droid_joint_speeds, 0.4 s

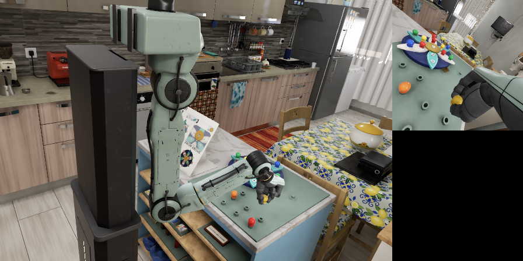R joints 20 -5 126 16 -84 -22, 502 -76 102, 4 0 -100, 100 9 4, 12, tips 19 39 148, 31 71 150, 8 70 150, -13 50 69. Torso joints 737. Base. Camera -307 -632 812, 55 72 -43, 82 -56 11

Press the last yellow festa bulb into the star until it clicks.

[-0.78, 0.20, -0.14, -0.89, 0.06, 1.18, 1.00, 0.002, 0.007, -0.001, -0.001, -0.006, -0.001, 0.001, -0.003, -0.002, 0.000, 0.003, -0.001, 0.000, 0.000, 0.000, 0.000]
